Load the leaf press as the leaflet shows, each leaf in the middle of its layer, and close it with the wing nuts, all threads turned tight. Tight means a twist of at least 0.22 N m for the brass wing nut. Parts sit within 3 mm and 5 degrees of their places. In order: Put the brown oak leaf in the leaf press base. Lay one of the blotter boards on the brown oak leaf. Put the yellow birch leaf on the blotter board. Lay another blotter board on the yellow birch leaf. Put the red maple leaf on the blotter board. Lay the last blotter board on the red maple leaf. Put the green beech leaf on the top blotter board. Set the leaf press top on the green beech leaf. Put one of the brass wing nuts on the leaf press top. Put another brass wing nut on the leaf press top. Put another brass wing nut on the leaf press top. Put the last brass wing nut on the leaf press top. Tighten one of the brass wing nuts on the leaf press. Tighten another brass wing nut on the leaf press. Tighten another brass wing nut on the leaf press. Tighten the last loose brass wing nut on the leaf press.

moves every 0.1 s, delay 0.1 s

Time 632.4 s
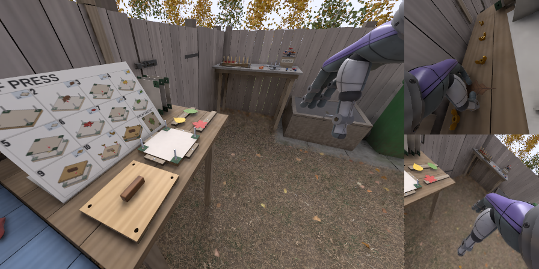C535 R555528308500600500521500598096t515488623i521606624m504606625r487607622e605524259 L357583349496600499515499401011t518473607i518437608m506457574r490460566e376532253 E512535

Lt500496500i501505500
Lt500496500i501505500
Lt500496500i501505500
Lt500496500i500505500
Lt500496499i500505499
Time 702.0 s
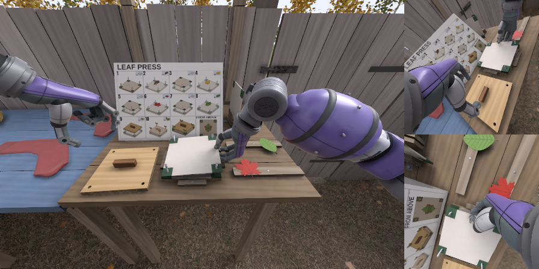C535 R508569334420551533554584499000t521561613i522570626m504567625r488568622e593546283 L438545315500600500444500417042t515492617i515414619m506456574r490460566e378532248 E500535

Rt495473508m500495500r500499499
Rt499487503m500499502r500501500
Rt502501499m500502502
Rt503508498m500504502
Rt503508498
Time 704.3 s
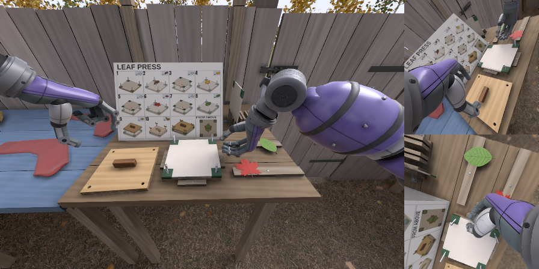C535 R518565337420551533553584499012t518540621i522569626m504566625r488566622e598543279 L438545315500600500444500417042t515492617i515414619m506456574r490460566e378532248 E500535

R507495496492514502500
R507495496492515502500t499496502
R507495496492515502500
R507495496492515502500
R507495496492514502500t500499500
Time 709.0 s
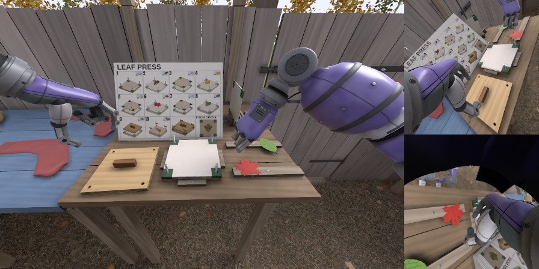C535 R532564330494593535428520434017t517524606i517568607m506543574r490540566e595540282 L438545315500600500444500417042t515492617i515414619m506456574r490460566e378532248 E500535

R501504500490516503500
R501504500490517503500
R502504500491516502500
R501504500490516502500
R501504500490516502500
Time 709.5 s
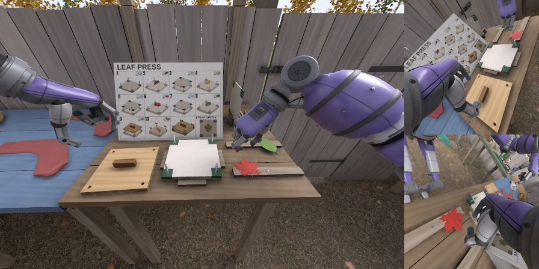C535 R533567329499598518410507457017t517525606i517569607m506543575r490540566e597542281 L438545315500600500444500417042t515492617i515414619m506456574r490460566e378532248 E500535

R501504500490517503500
R502508500491515503500
R502514501493513502500
R501519500495509501500
R500522500e504506495
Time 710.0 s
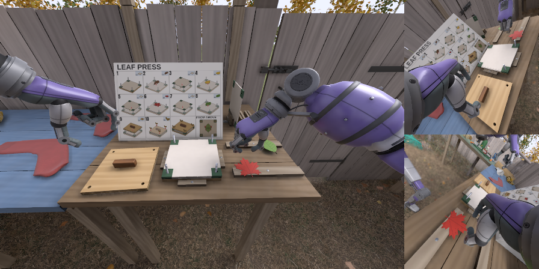C535 R534571328497600502401497483017t517525606i517569607m506543575r490540566e599544278 L438545315500600500444500417042t515492617i515414619m506456574r490460566e378532248 E500535

R500517500499501500500
R500508500
hold
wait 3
R500504500
R499508501
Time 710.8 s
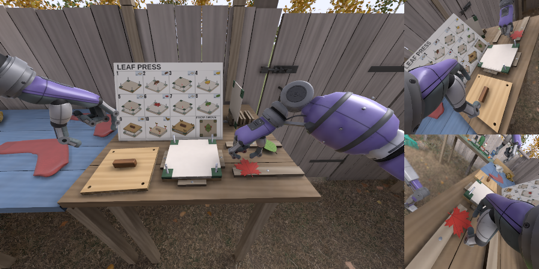C535 R534578328497600499401497487017t517525606i517569607m506543575r490540566e600546277 L438545315500600500444500417042t515492617i515414619m506456574r490460566e378532248 E500535

R499508501
R500506500
R500505500
R500504500
hold
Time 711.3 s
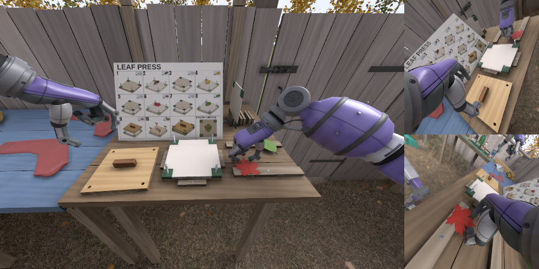C535 R533581328497600499401497487017t517525606i517569607m506543575r490540566e600548277 L438545315500600500444500417042t515492617i515414619m506456574r490460566e378532248 E500535

hold
hold
Rt501505500i501495500
hold
Ri500495500
Ri500495500
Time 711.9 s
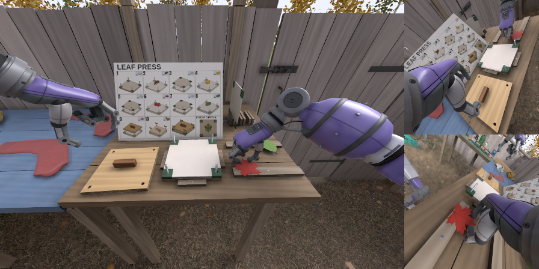C535 R533582328497600499401497487011t517528606i518565608m506543575r490540566e600548277 L438545315500600500444500417042t515492617i515414619m506456574r490460566e378532248 E500535

Rt500498499i500499499m500500499r500500499
Rm500500498r500500498
Rm500500497
Rt500501500i500498500r500500498
Rm500500498
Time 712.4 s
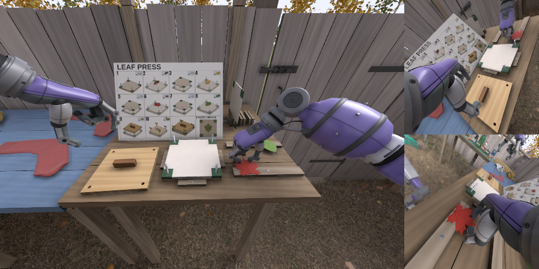C535 R533582328497600499401497487012t517527605i518564607m506543572r490540564e600548277 L438545315500600500444500417042t515492617i515414619m506456574r490460566e378532248 E500535

hold
Rt500501500r500500499
hold
R500498500
R500496500
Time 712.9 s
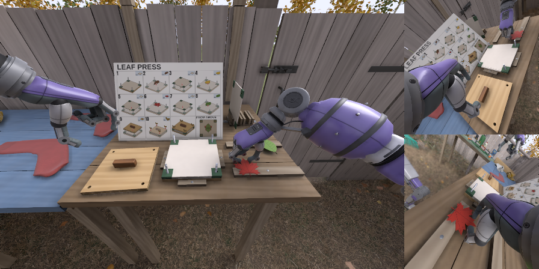C535 R533582328497600499401497487011t518527606i518564608m506543571r490541562e600548277 L438545315500600500444500417042t515492617i515414619m506456574r490460566e378532248 E500535

R500493500
R500488500
R500480500
R498473501
R494466502
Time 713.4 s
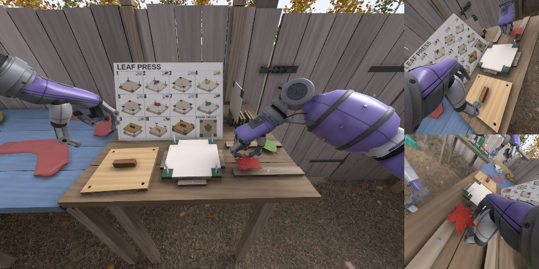C535 R533575328497600499401497487011t518528606i518564608m506543571r490541562e599546277 L438545315500600500444500417042t515492617i515414619m506456574r490460566e378532248 E500535

R485470504500501500500
R472478508500502500500
R460489512500503500500
R451496514500504500500
R448501515500504500500
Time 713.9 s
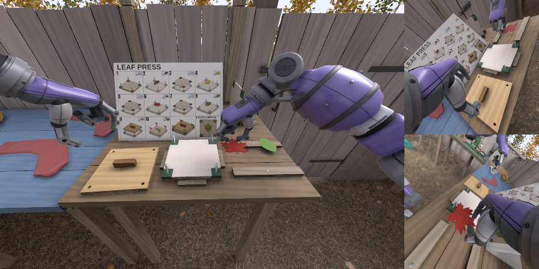C535 R520563333497600499400497491011t518528606i518564608m506543571r490540562e591540285 L438545315500600500444500417042t515492617i515414619m506456574r490460566e378532248 E500535

R448502515500504500500
R452505514500503500500
R457510513501503500500
R469516510
R483521505501502501500
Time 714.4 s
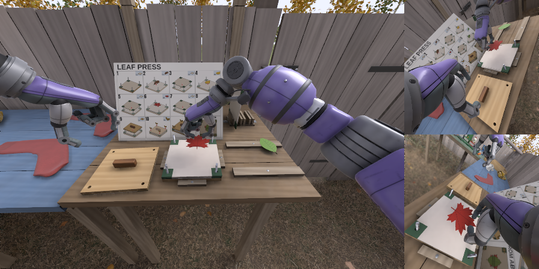C535 R494566340497600499400497497011t518528606i518564608m506543571r490540562e571538295 L438545315500600500444500417042t515492617i515414619m506456574r490460566e378532248 E500535

R494519502
R499510500
hold
hold
hold
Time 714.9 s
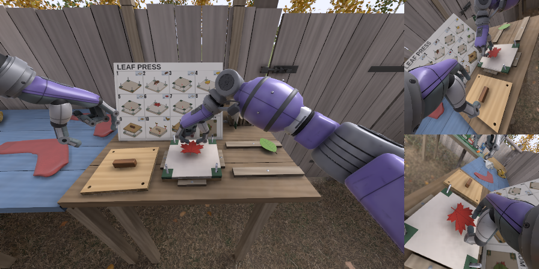C535 R491572341497600500400497498011t518528606i518564608m506543571r490540562e568542295 L438545315500600500444500417042t515492617i515414619m506456574r490460566e378532248 E500535

R500506500503495499500
R499512500505492499500
R499512500504494500500
R500509500502497500500
R500507500
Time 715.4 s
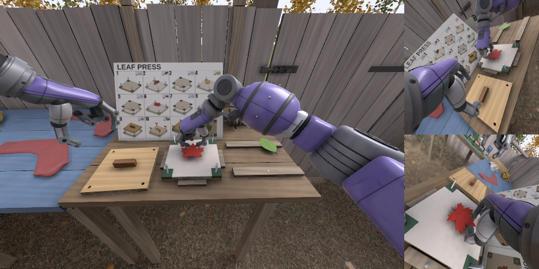C535 R491576341497600505401498490011t518528606i518564608m506543571r490540562e568544295 L438545315500600500444500417042t515492617i515414619m506456574r490460566e378532248 E500535

R500505500
R500503500
hold
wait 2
Ri500499500
Rt500499500i500501500
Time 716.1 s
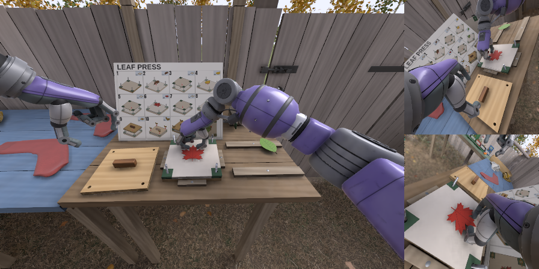C535 R491578341497600505401498489011t518528606i518564608m506543571r490540562e568545295 L438545315500600500444500417042t515492617i515414619m506456574r490460566e378532248 E500535

Rt500498500i500502500
Rt500497500i500503500
Rt499496500i499505500m500500501r500500501
Rt499498500m500500502r500500502
Rm500500503r500500503
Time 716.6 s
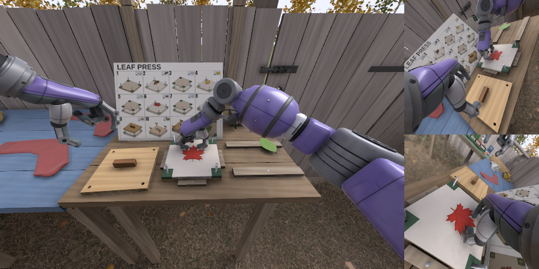C535 R491578341497600505401498489016t517524606i517567608m506543571r490540563e568545295 L438545315500600500444500417042t515492617i515414619m506456574r490460566e378532248 E500535

hold
hold
Rm500500501
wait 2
R500498500
R500496500
R500491500
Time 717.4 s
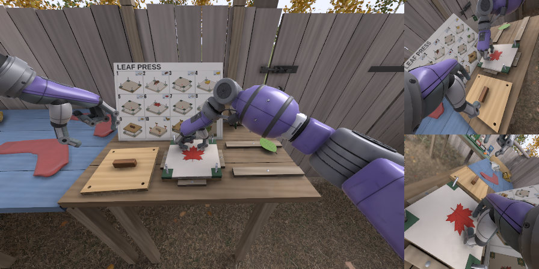C535 R491578341497600505401498489018t517524606i517570608m506543574r490540565e568545295 L438545315500600500444500417042t515492617i515414619m506456574r490460566e378532248 E500535

R500487500
R500483500
R501480500
R507476500
R514474500
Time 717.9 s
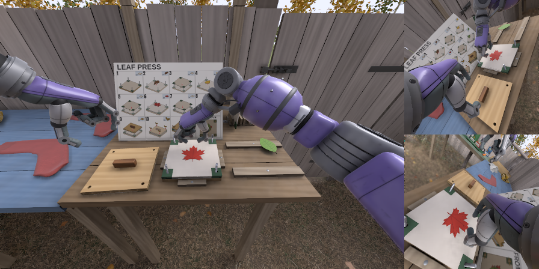C535 R491570341497600505401498489018t517524606i517570608m506543574r490540565e568541295 L438545315500600500444500417042t515492617i515414619m506456574r490460566e378532248 E500535

R517473500
R516474500
R510484501
hold
hold
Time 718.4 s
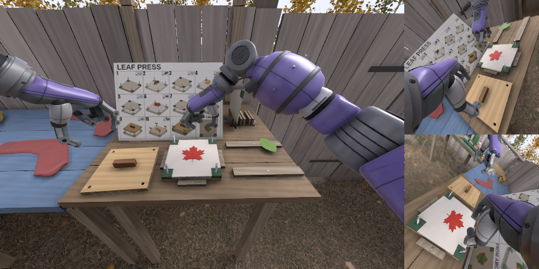C535 R499558341497600505401498489018t517524606i517570608m506543574r490540565e571534295 L438545315500600500444500417042t515492617i515414619m506456574r490460566e378532248 E500535

R500500500
hold
Rt501498504i500504506m500500504r500499501
Rt501489514i500515515m499503521r500498514
Rt502477517i501527516m498525542r499511540
Rt498469511i504529508m498549543r498547553
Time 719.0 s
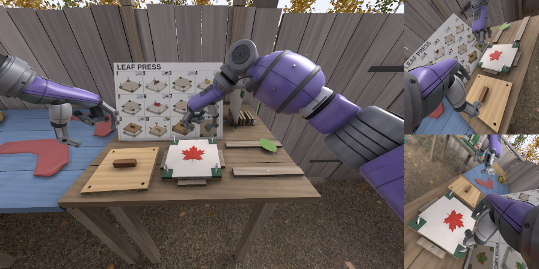C535 R499558341497600505401498489031t518516617i516581621m505544589r490538575e571534295 L438545315500600500444500417042t515492617i515414619m506456574r490460566e378532248 E500535

Rt498476503i505518501m499557526r498564538
Rt497488499i503507499m500533509r499546514
Rt499496499m500518500r500524499
Rr500511498
R502500500501500500500t500503501i500498501m500499499r500500499
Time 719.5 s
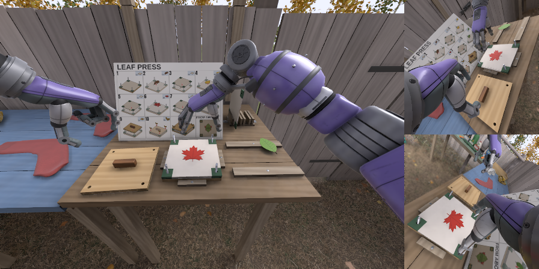C535 R499558341497600505401498489096t515488623i521605624m504602626r488600623e571534295 L438545315500600500444500417042t515492617i515414619m506456574r490460566e378532248 E500535

R513498498507499502500t500509501i500493501m500490500r500491500
R525495496513499505500t500511501i500488501m500488500r500489500
R531494495517498506500t499512500i500488500m500488500r500489500
R532495496518498506500t499511500i500490500m500488500r500489500
R532496496518498506500t500512500i500490500m500488500r500489500
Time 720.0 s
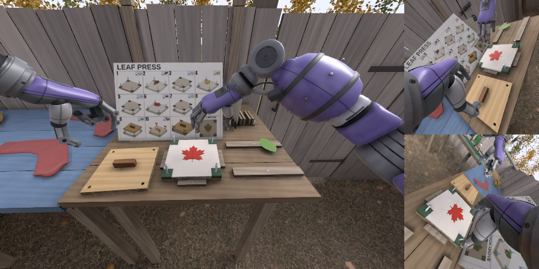C535 R509556340491596525401494486074t515502624i521590626m504591625r488591622e583537290 L438545315500600500444500417042t515492617i515414619m506456574r490460566e378532248 E500535

R532496497518498506500t500513500i500490500m500488500r500489500
R530498500517498506500t500511500i500490500m500495500r500494500
R528501503517498506500t500503500i500496500m500495500r500495500
R524504506517498506500t500502500i500496500r500496500
R522506510518498506500t500502500i500497500m500499500
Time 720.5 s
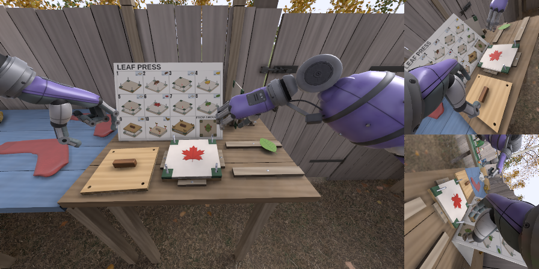C535 R523554341480583551403489481047t515516625i521578626m504578625r488579622e602544275 L438545315500600500444500417042t515492617i515414619m506456574r490460566e378532248 E500535

R519508513518498506500t501515498i500490498m500496499
R518510516518498506500t500501500i500498500m500499500
R517510516518499506500t500498500i500502500
R517511517518499506500
R516511518518498506500
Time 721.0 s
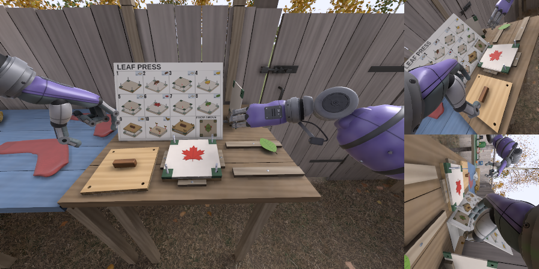C535 R534558350469556577405485473040t515520624i521574625m504575625r488576622e609553264 L438545315500600500444500417042t515492617i515414619m506456574r490460566e378532248 E500535

R516511520518498506500
R513509526515499504500
R509507532511499503500
R504504533506499502500
R501502529
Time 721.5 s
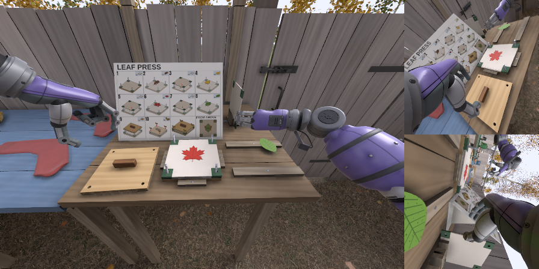C535 R541562364463532587407485466042t515519624i521575625m504575625r488576622e605564264 L438545315500600500444500417042t515492617i515414619m506456574r490460566e378532248 E500535

R500499518
hold
R500500500
hold
R500500502
